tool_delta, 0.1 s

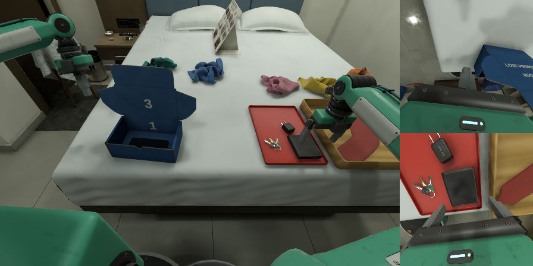R 427 480 444, 0 100 1, 100 0 4, 106. L -404 387 576, 17 92 -35, 98 -19 -4, 0. Base. Camera 1262, 1 72 70, 100 -2 0

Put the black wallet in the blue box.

R516492527500500501501 L500500500 B500500500
